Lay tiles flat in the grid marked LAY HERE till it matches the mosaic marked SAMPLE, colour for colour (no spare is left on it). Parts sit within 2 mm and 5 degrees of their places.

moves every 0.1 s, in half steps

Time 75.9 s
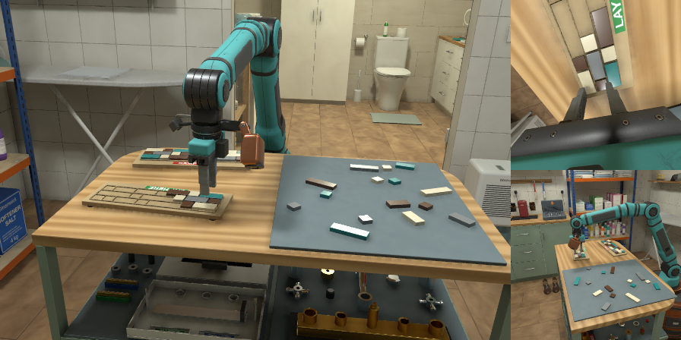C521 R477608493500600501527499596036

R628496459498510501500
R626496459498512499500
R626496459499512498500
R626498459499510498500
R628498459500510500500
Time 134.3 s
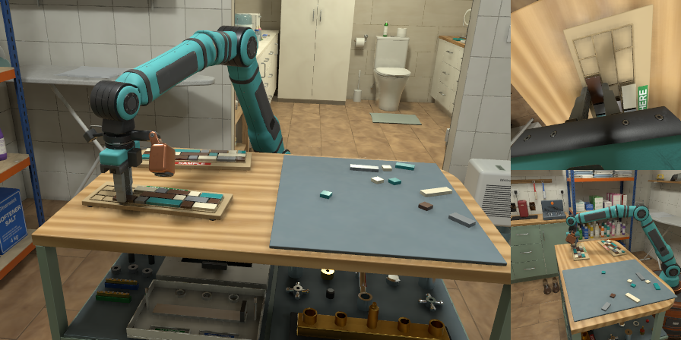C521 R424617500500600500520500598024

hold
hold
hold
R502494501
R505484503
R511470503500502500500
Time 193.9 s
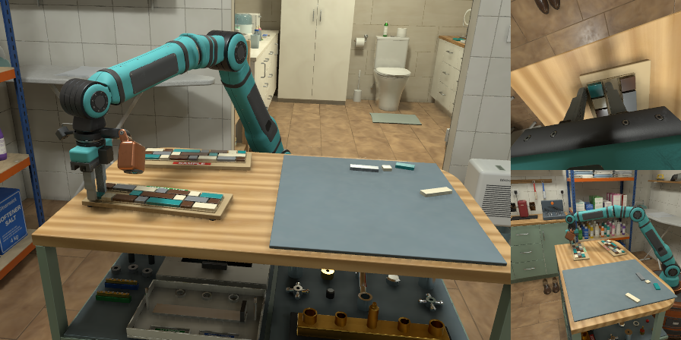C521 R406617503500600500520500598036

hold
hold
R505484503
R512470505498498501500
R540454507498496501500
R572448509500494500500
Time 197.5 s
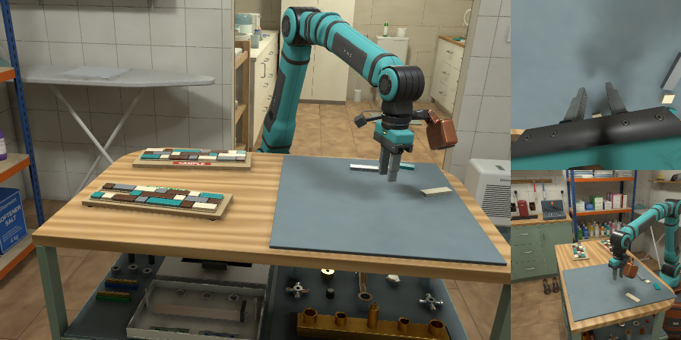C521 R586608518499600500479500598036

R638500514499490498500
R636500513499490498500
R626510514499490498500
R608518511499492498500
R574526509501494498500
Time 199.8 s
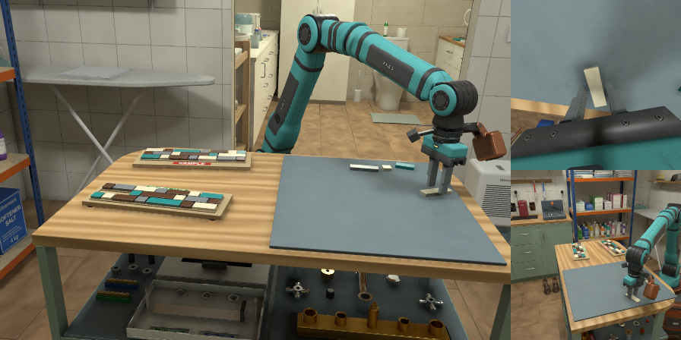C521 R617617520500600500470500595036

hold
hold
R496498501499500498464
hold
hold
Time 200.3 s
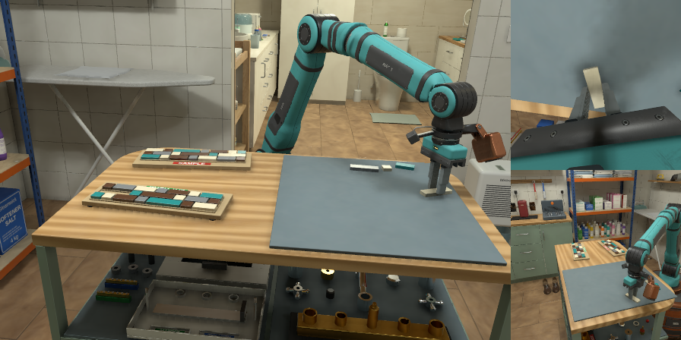C521 R617617520500600500470500595024

R498498501
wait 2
R496484501500502500500
R488470502
R462452499500504500500
R432444498500506500500
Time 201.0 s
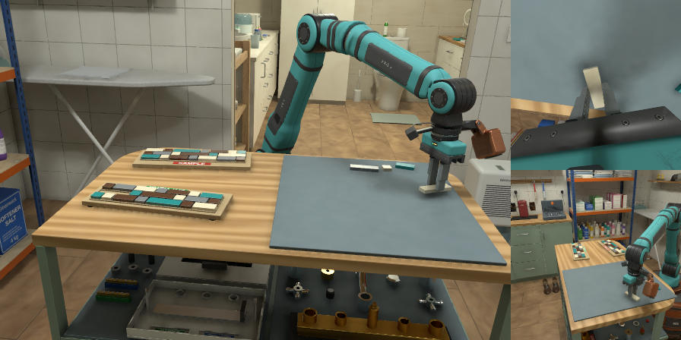C521 R615614520500600500471500596024

R396452494500508500500
R372468493500510500500
R360486493500510500500
R358494493500510500500
R357496491498510501500
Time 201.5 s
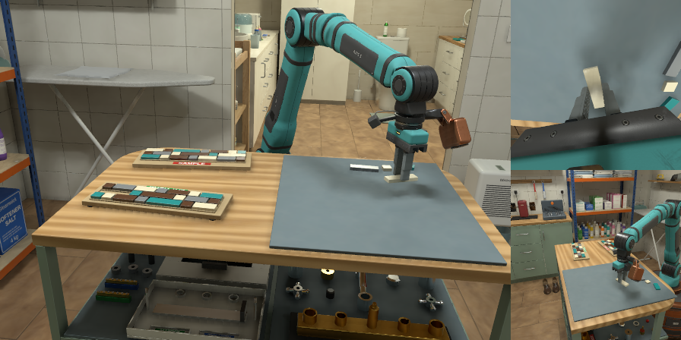C521 R589608518501600500478500598024

R357496491499510502500
R357496491499510502500
R358498493501508502500
R358498493500508500500
R358498493500510500500
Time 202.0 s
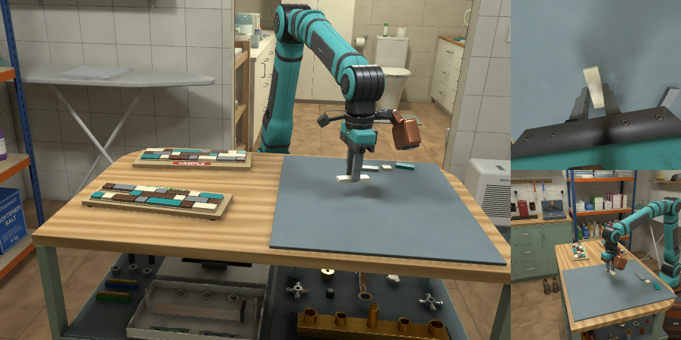C521 R559608517500600500484500599024

R358496493501510502500
R358496493501510502500
R358496493501510502500
R358498493498510501500
R358498493499508502500
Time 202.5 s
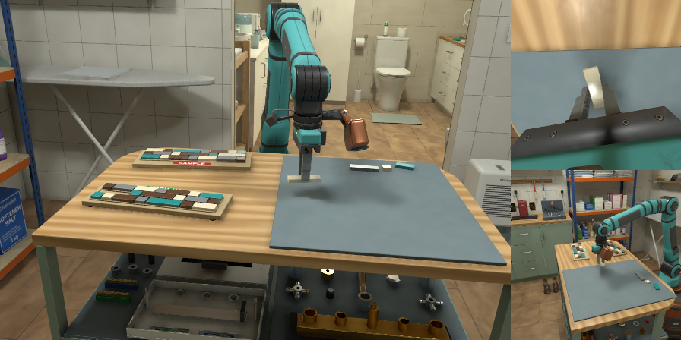C521 R528608515501600500492500600024

R358498493499508502500
R360496493501508502500
R360496493500510500500
R360496493500510500500
R360498493501510502500
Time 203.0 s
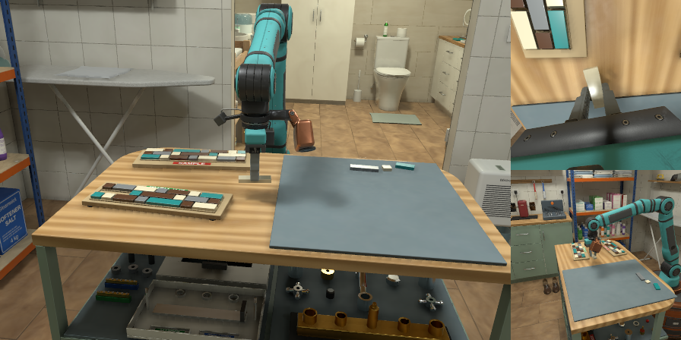C521 R497608513501600500499500600024

R360498493501510502500
R360498493501510502500
R360496493499510502500
R360496493499510502500
R360496493499508502500
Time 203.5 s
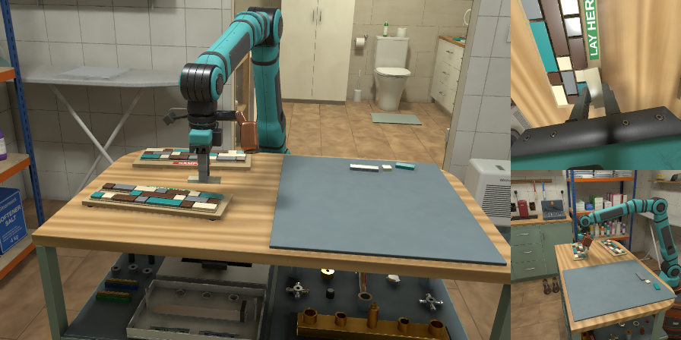C521 R467608511500600500506500600024

R360496493500508500500
R360498493500508500500
R360498493501510502500
R360498493501510502500
R362500494501510502500
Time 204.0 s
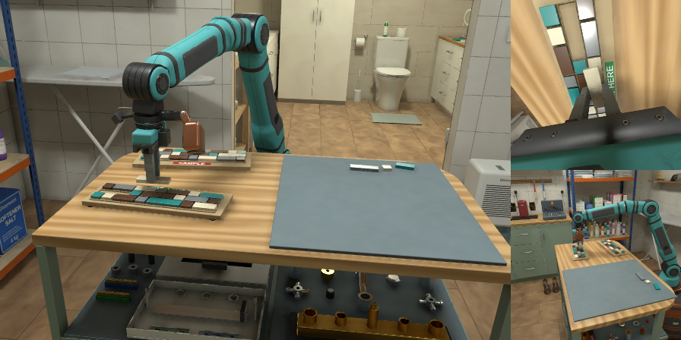C521 R436608509500600500513500599024

R375506494499510502500
R392514495499510502500
R428516497
R458518498500506500500
hold
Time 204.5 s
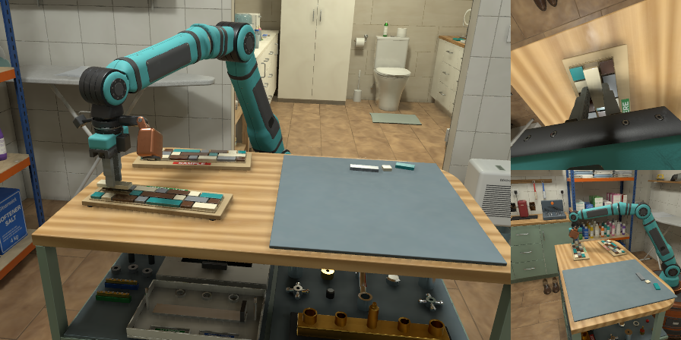C521 R415611508500600500519500598024

R496504501
hold
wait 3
R503496503
R506496505
hold
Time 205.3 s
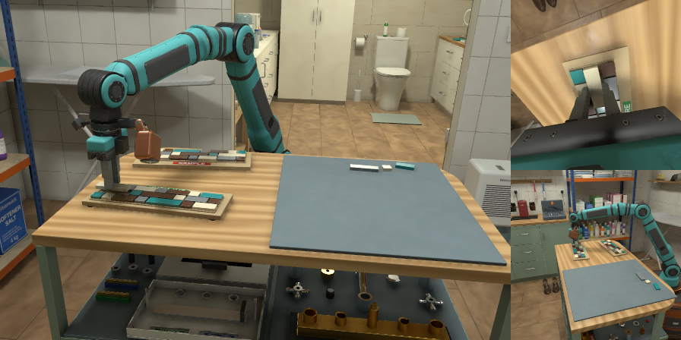C521 R415612508500600500520500598024

hold
hold
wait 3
R501506502
R501514502
R501518502
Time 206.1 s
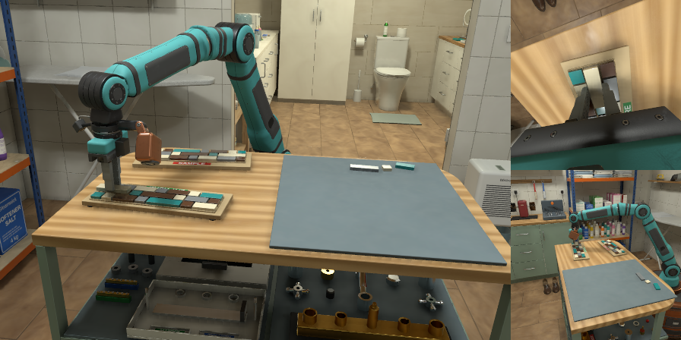C521 R415614508500600500520500598024

R501514502
hold
R501500502
hold
hold
R501498502500500500512
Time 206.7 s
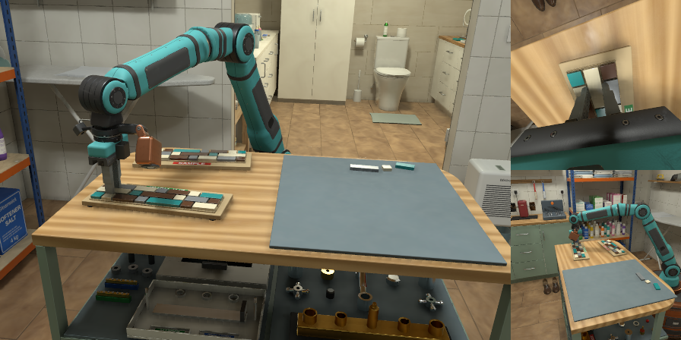C521 R415615508500600500520500598025

hold
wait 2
R501490502
R502478501
R506452500500500500540
R512422498500500500540
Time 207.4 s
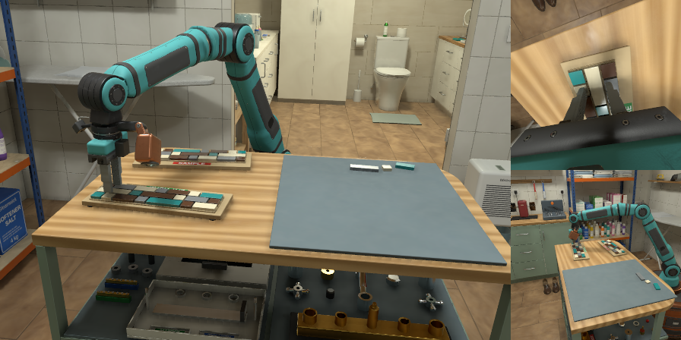C521 R415613508500600500520500598041

R524402495500500500540
R534396489500500500540
R548400485500500500529
R557404482
R557418482
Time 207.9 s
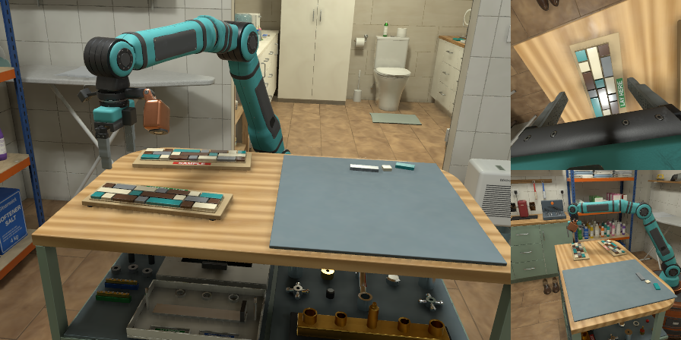C521 R422592505500600500520500598110

R550438485
R534462489
R520480496
hold
hold
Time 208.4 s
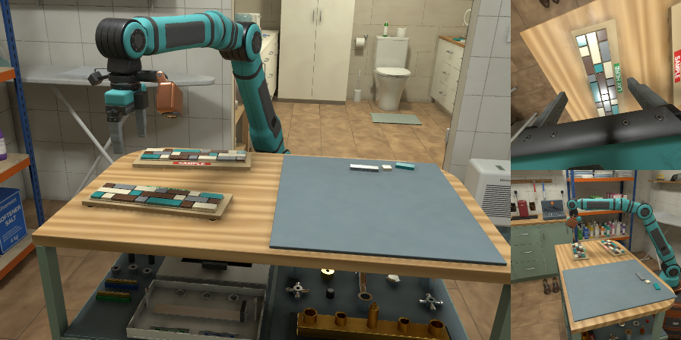C521 R429584503500600500520500598110

hold
hold
hold
hold
hold
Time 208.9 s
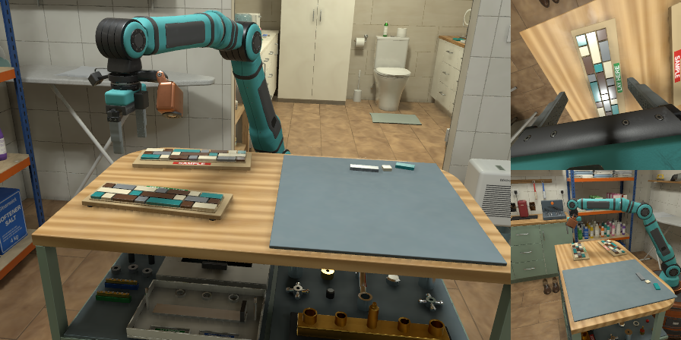C521 R429584503500600500520500598110

hold
hold
hold
hold
hold
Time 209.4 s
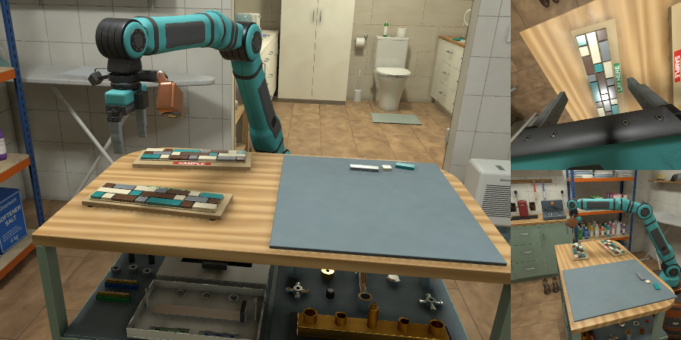C521 R429584503500600500520500598110

done
